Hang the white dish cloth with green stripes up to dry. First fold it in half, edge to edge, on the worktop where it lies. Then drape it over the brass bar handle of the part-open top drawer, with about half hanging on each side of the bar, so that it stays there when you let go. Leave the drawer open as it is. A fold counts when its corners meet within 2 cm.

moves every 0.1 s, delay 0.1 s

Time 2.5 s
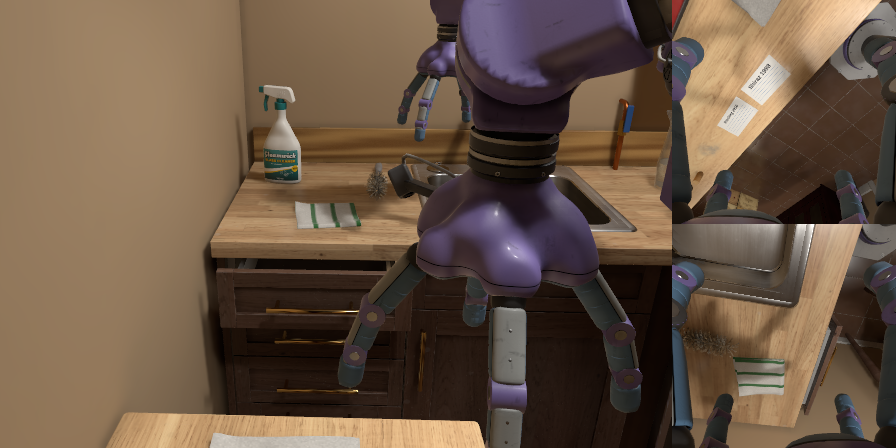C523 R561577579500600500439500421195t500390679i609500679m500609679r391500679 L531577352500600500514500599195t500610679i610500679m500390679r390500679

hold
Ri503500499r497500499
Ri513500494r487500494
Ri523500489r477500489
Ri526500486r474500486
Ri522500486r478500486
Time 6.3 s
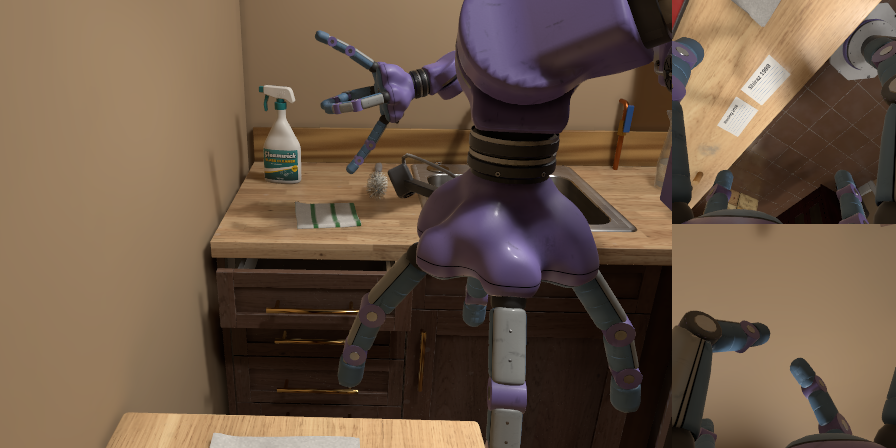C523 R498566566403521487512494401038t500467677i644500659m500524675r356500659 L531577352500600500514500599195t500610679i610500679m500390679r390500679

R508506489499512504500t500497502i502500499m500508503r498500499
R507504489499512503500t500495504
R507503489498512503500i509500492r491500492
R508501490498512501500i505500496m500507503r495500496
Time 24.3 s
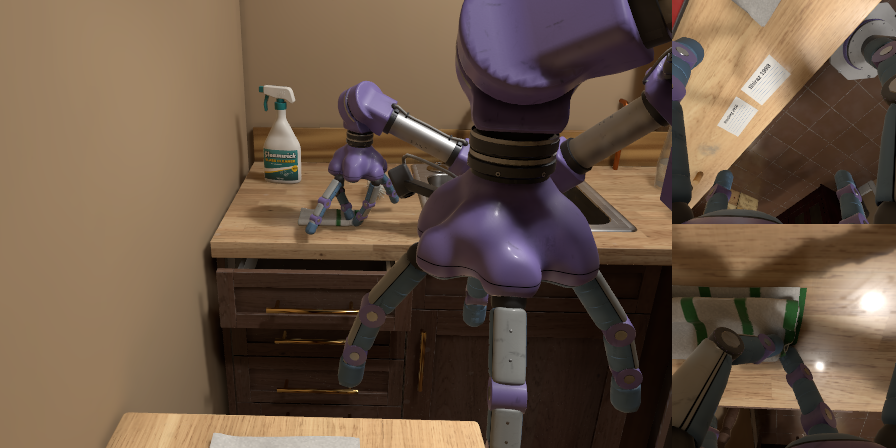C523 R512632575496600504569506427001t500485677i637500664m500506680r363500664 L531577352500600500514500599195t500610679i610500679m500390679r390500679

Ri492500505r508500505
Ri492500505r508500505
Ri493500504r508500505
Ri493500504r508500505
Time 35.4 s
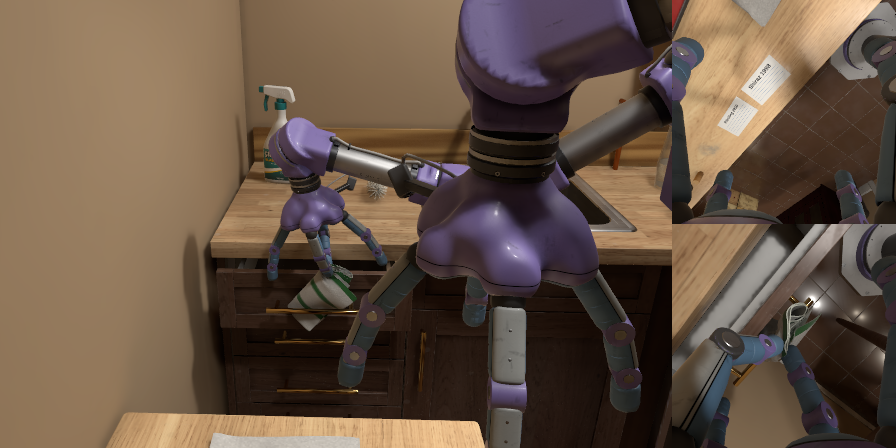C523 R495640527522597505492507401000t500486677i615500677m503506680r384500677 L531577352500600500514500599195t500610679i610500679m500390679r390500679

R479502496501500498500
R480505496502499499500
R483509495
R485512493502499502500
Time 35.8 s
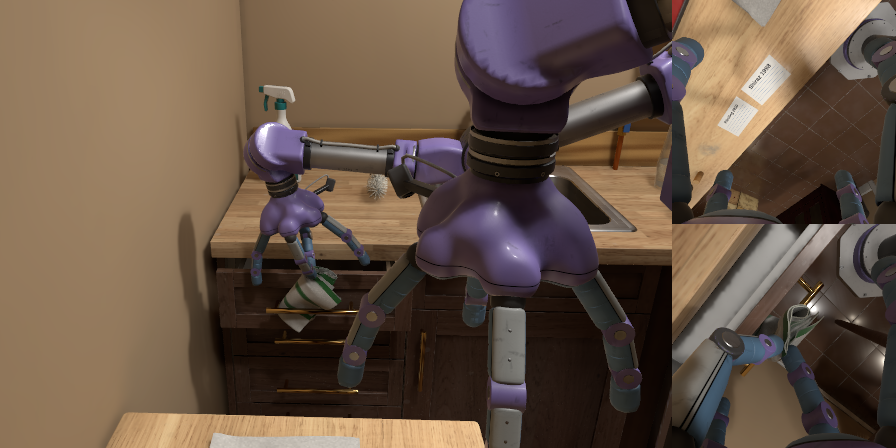C523 R486641526526596506493508401000t500486677i615500677m503506680r384500677 L531577352500600500514500599195t500610679i610500679m500390679r390500679

R490509494
R495504497501499502500
hold
hold
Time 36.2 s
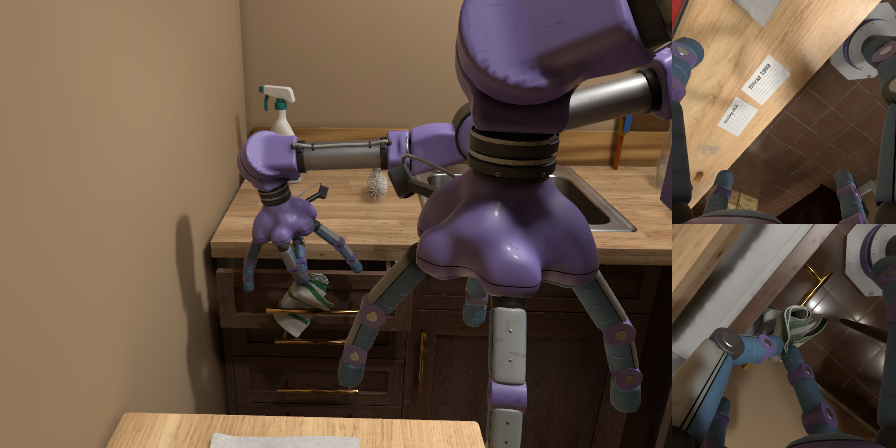C523 R483644524524597508494510401000t500486677i615500677m503506680r384500677 L531577352500600500514500599195t500610679i610500679m500390679r390500679

hold
hold
R497507497500498502500
R494514493499496504500
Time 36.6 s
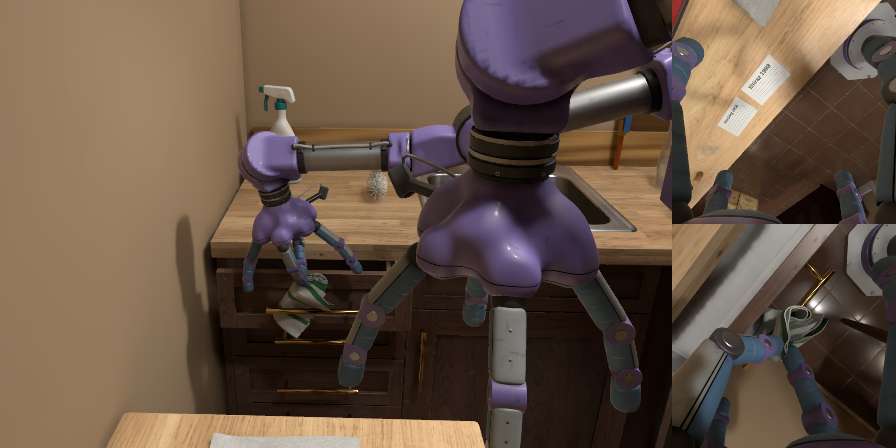C523 R483644524523597508494510401000t500486677i615500677m503506680r384500677 L531577352500600500514500599195t500610679i610500679m500390679r390500679

R494516489499496504500
R494514487500498504500
R496514485500499503500
R497514485500500503500
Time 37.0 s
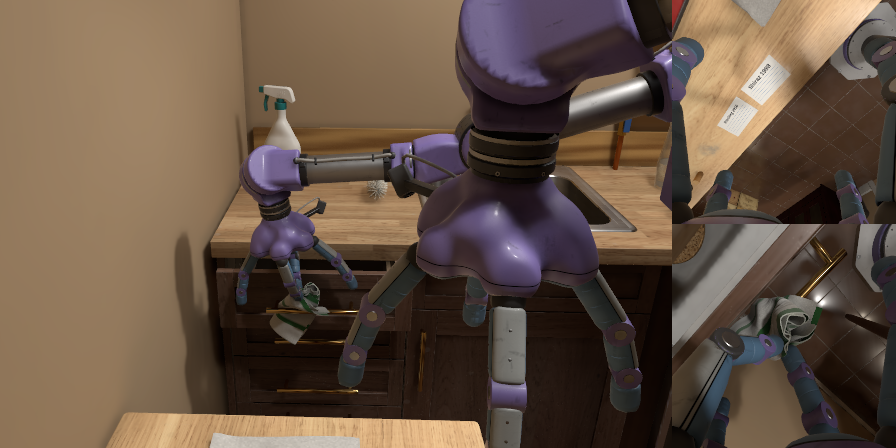C523 R480651519518598508498509400000t500486677i615500677m503506680r384500677 L531577352500600500514500599195t500610679i610500679m500390679r390500679

R498515487500500503500
R499516487
R499517488499500502500
R499515490498501503500
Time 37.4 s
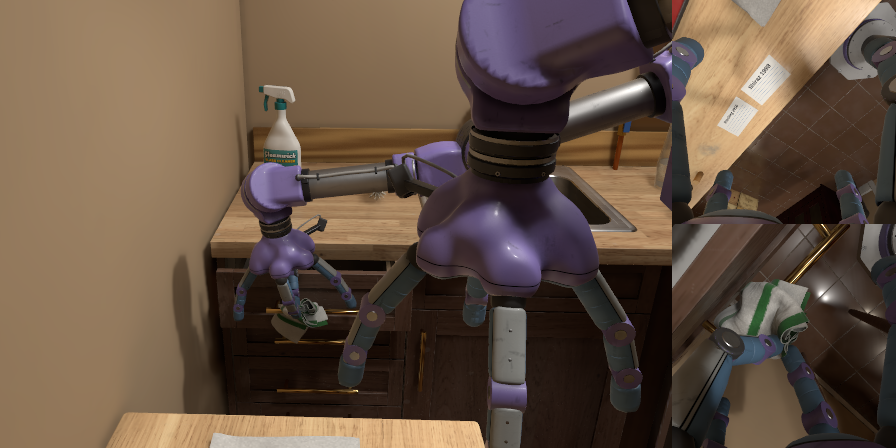C523 R479657513515599508498509400000t500486677i615500677m503506680r384500677 L531577352500600500514500599195t500610679i610500679m500390679r390500679

R500511495
hold
hold
R501500500
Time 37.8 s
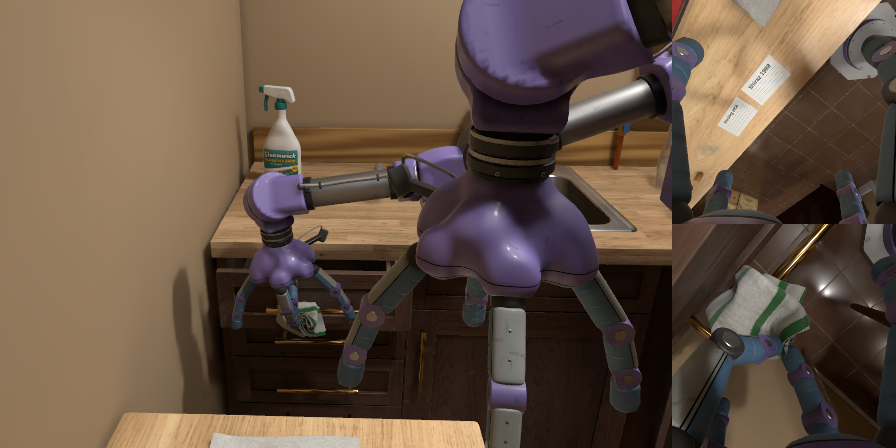C523 R479661511513599507497507400000t500486677i615500677m503506680r384500677 L531577352500600500514500599195t500610679i610500679m500390679r390500679

hold
hold
hold
R500496505
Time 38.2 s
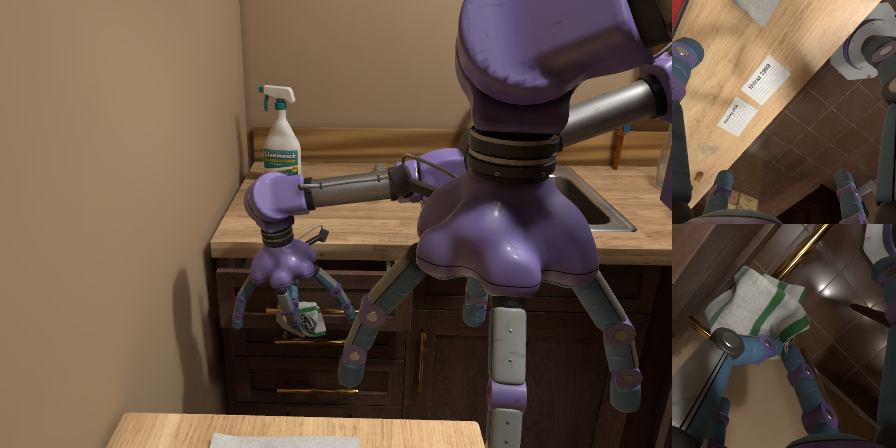C523 R479661511513599507497507400000t500486677i615500677m503506680r384500677 L531577352500600500514500599195t500610679i610500679m500390679r390500679

R500492510501500499500
R500493510
R499496506
R501504500
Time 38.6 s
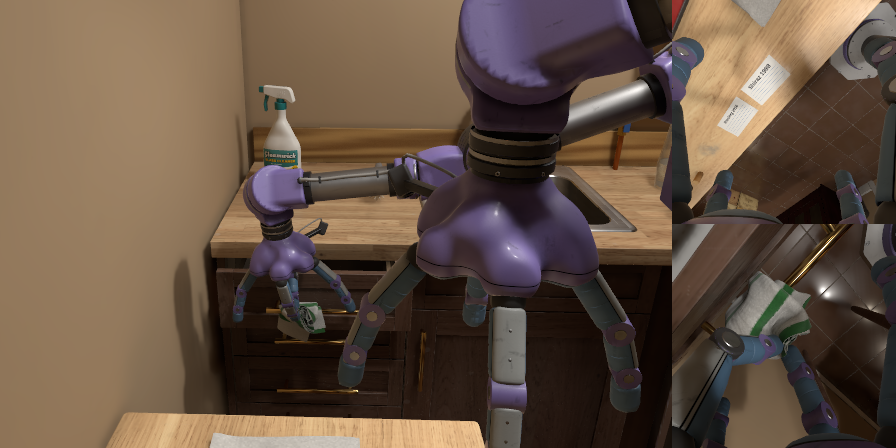C523 R479658514513599507497508400000t500486677i615500677m503506680r384500677 L531577352500600500514500599195t500610679i610500679m500390679r390500679

R500509495499500501500
R500508494
hold
hold
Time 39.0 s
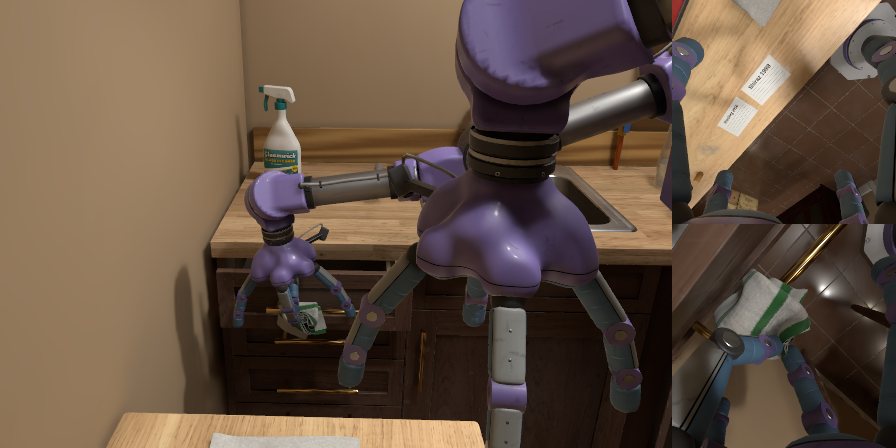C523 R479661513513599506497507400000t500486677i615500677m503506680r384500677 L531577352500600500514500599195t500610679i610500679m500390679r390500679

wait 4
Rt500521486i503500499m497463470r497500499
Rt500509493i515500493m497484485r485500493
Rt500495500i519500490m497509496r481500490
Rt500489502i522500486m497522501r478500486
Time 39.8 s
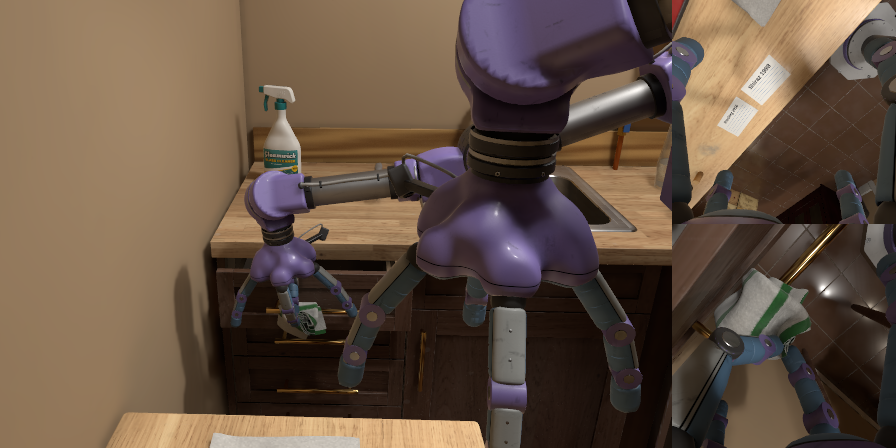C523 R479661513513599506497507400001t500487676i624500673m503507680r376500673 L531577352500600500514500599195t500610679i610500679m500390679r390500679

Rt500487504i516500489m497520500r484500489
Ri513500490r487500490
Rt500498501m500504500
hold
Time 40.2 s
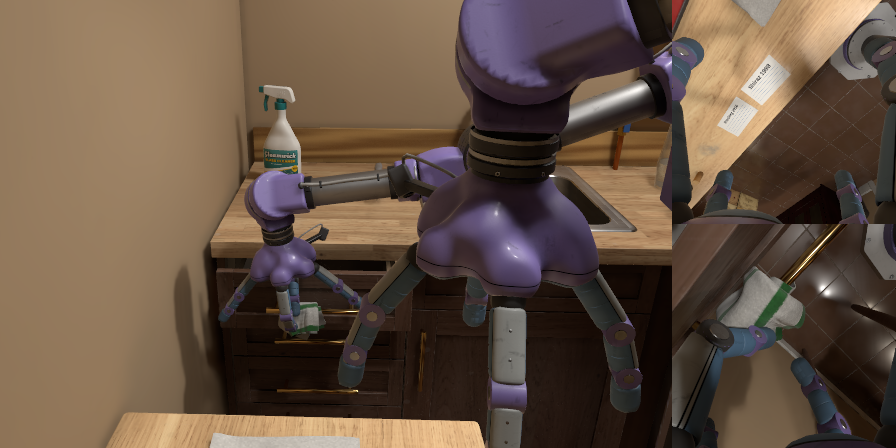C523 R479661513513599506497507400032t500474679i644500659m499526678r356500659 L531577352500600500514500599195t500610679i610500679m500390679r390500679

hold
hold
hold
hold
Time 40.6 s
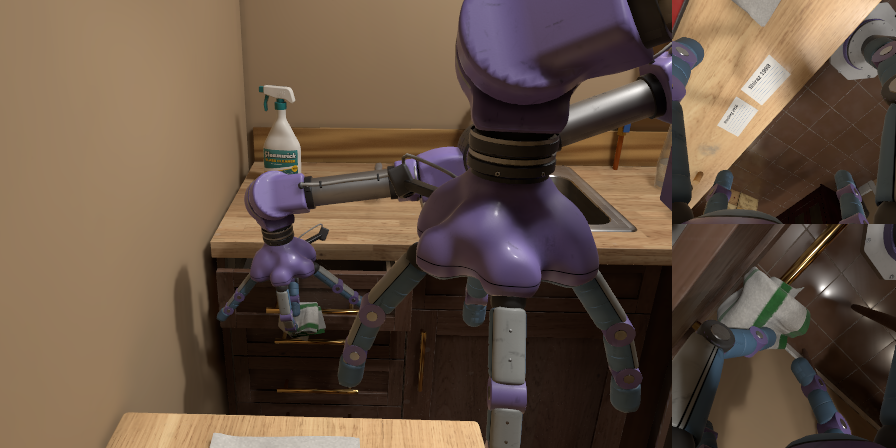C523 R479661513513599506497507400031t500475679i645500658m500525679r355500658 L531577352500600500514500599195t500610679i610500679m500390679r390500679

hold
hold
hold
hold
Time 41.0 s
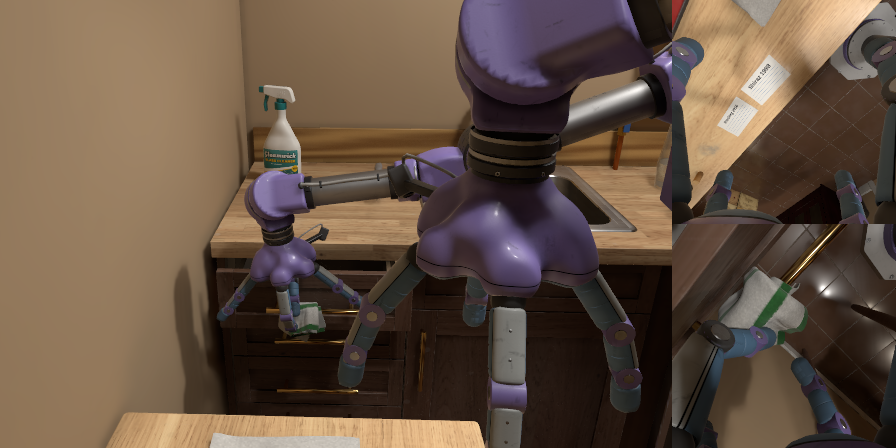C523 R479661513513599506497507400031t500475679i645500658m500525679r355500658 L531577352500600500514500599195t500610679i610500679m500390679r390500679

hold
hold
hold
hold
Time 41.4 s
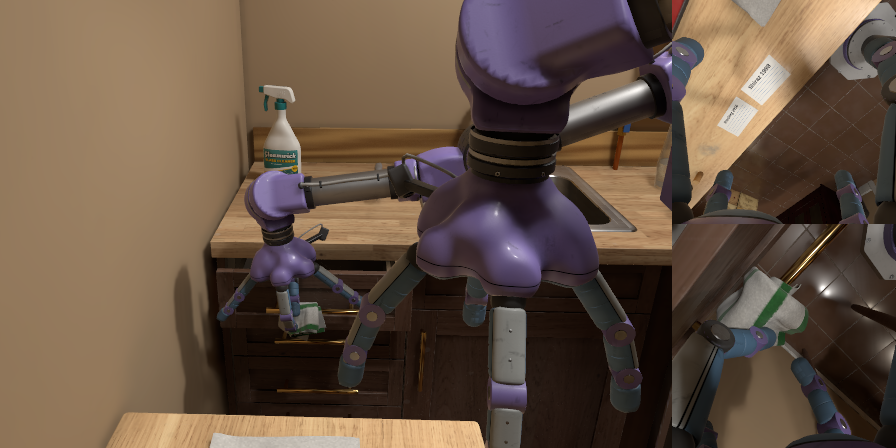C523 R479661513513599506497507400031t500475679i645500658m500525679r355500658 L531577352500600500514500599195t500610679i610500679m500390679r390500679

hold
hold
hold
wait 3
R502488495498500499500
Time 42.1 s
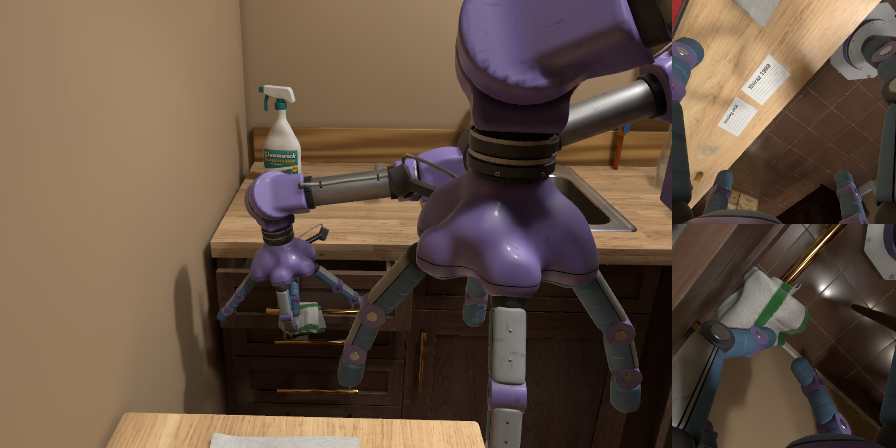C523 R479661513513599506497507400031t500475679i645500658m500525679r355500658 L531577352500600500514500599195t500610679i610500679m500390679r390500679

R503477490496500499500
R506473488495501500500
R509475488495501501500
R511476488495500502500
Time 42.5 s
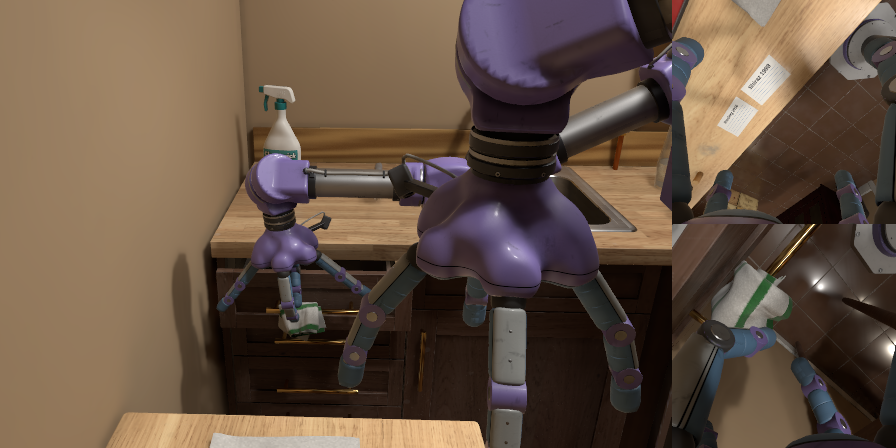C523 R481652509512599501496502400031t500475679i645500658m500525679r355500658 L531577352500600500514500599195t500610679i610500679m500390679r390500679

R513472486493500502500
R517465483492501503500
R514468485493501503500
R507484492
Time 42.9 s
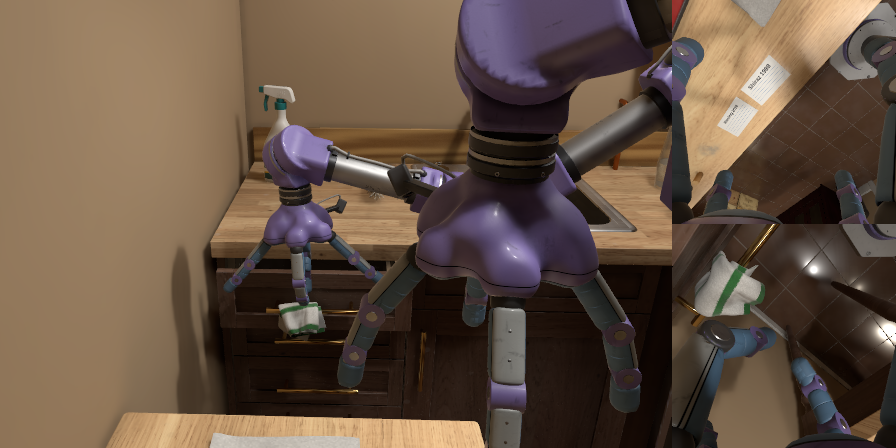C523 R487639502506599492495492400031t500475679i645500658m500525679r355500658 L531577352500600500514500599195t500610679i610500679m500390679r390500679

R501497498
R500500500
hold
hold
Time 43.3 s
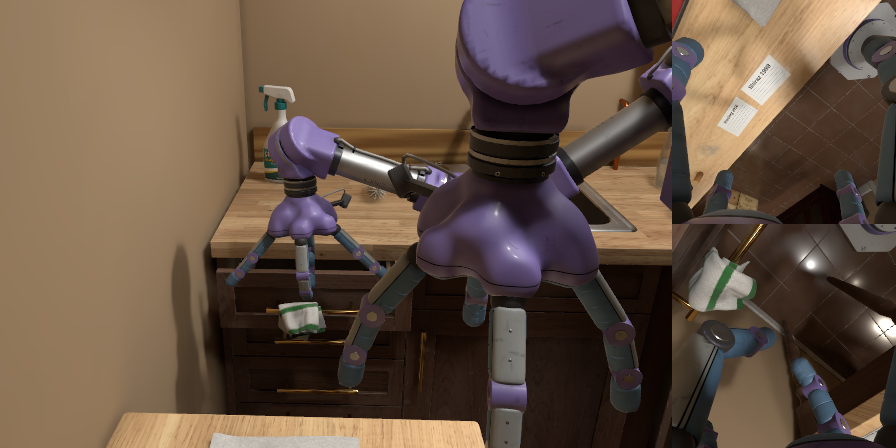C523 R488636501506599490496490401031t500475679i645500658m500525679r355500658 L531577352500600500514500599195t500610679i610500679m500390679r390500679

hold
hold
hold
hold
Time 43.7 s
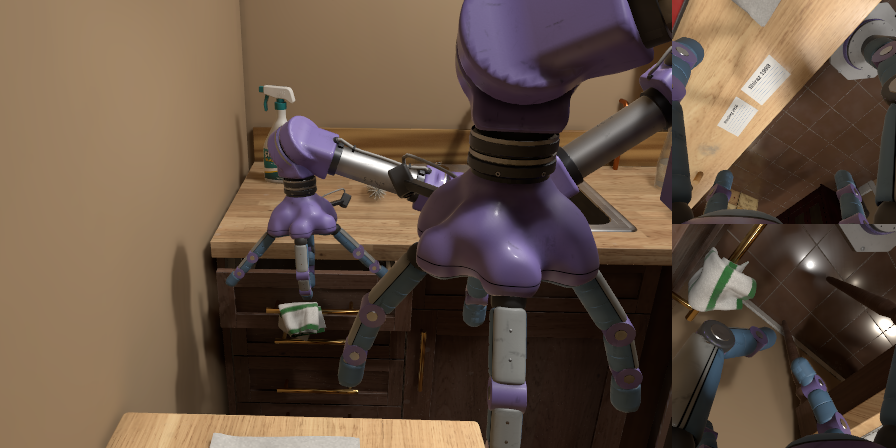C523 R488636501506599490495490401031t500475679i645500658m500525679r355500658 L531577352500600500514500599195t500610679i610500679m500390679r390500679

hold
hold
hold
hold
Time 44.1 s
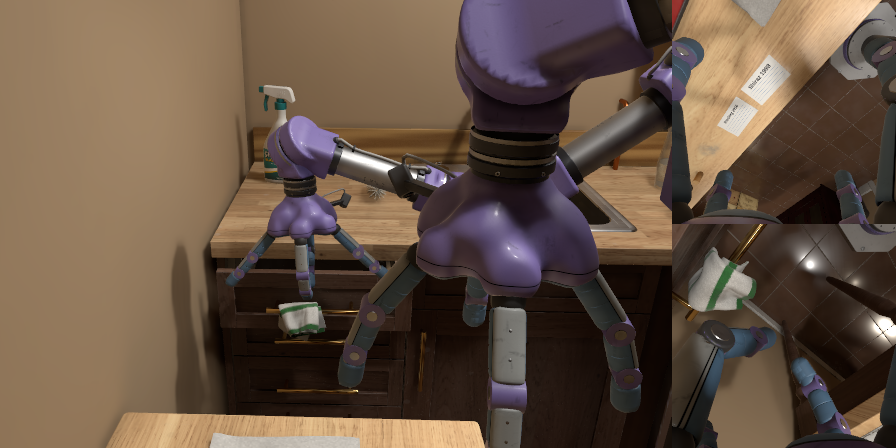C523 R488636501507599490495490401031t500475679i645500658m500525679r355500658 L531577352500600500514500599195t500610679i610500679m500390679r390500679

done
